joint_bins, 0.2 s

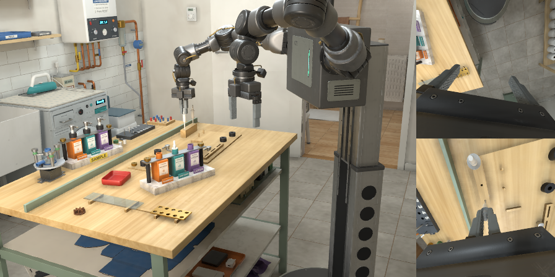R joints 96 56 -124 59 -66 17 37, 522 -622 143, 0 0 -100, -85 52 0, 11. L joints 129 43 -120 129 -71 20 -165, 420 291 335, 0 0 -100, -39 92 0, 110. Torso joints 865. Base. Camera 730 1624 709, -14 -94 -30, -99 15 -3

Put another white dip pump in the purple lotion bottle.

140 130 129 132 116 127 126 18 128 128 128 128 128 128 128 255 128 128 128 128
